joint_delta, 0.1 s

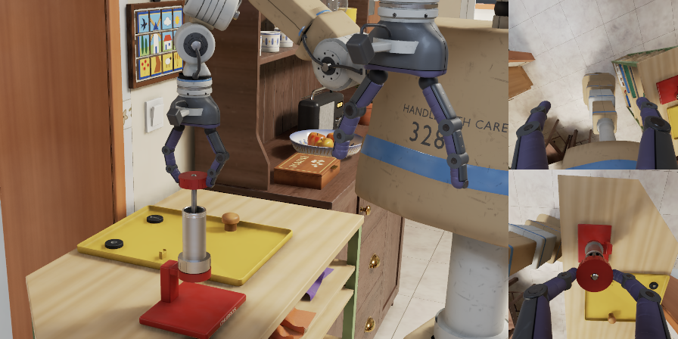R joints -6 127 5 133 -62 24 -147, 249 -431 269, 0 0 -100, 35 -94 0, 45, tips 0 -29 146, 0 33 146. L joints 150 -12 -141 72 -40 74 -89, 404 68 434, 0 0 -100, 0 -100 0, 126, tips 0 75 146, 0 -74 147. Torso joints 639. Base. Camera 1030 451 633, -70 -66 -28, -69 72 2

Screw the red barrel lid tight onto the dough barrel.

R465483494505514455503485t500525492i500465487 B500500500
